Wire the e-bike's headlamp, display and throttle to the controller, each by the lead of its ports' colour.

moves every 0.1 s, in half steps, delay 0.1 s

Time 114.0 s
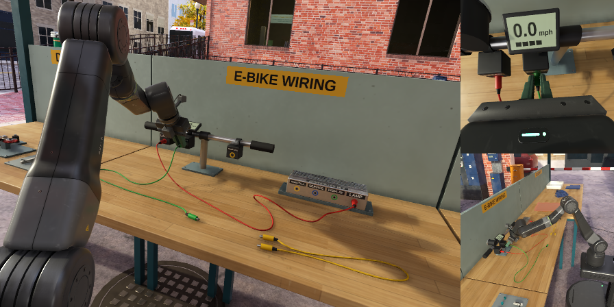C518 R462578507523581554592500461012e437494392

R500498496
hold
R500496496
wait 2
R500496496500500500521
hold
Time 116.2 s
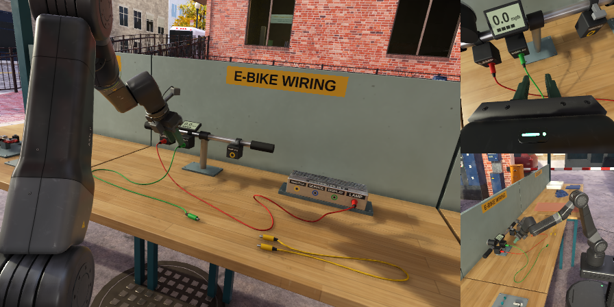C518 R462571486538580547577500436033e435484376

R518508448499538498500
R518508448500538500500
R516508449500538500500
R516508449500538500500
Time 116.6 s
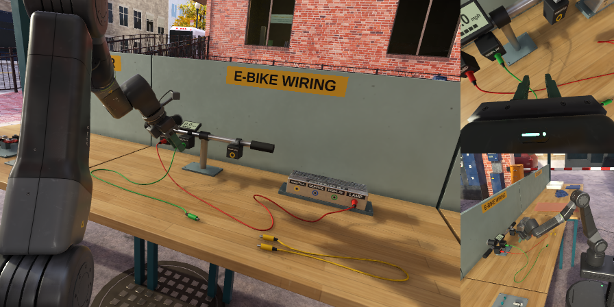C518 R466573474551580532553500415033e434484375

R516510449500538500500
R516510449500536500500
R516510449498536501500
R513508448498538501500
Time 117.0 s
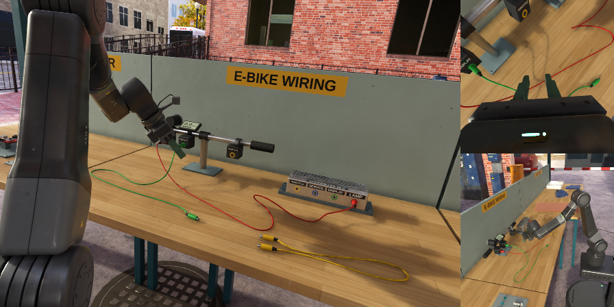C518 R468575465557580519531500405033e434483374

R514508449500538500500
R513508448500538500500
R513510448500538500500
R513508448499538498500
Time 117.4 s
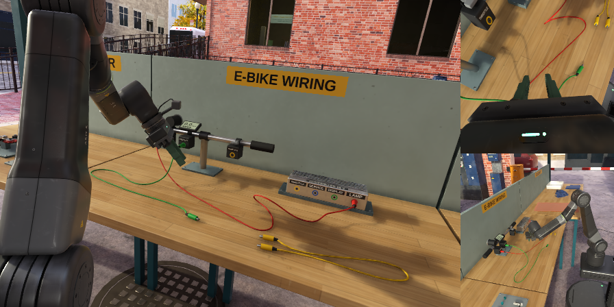C518 R471577454560580502503500400033e434483375

R513510448499538498500
R513510448500538500500
R512514446500538500500
R513524439500536500500
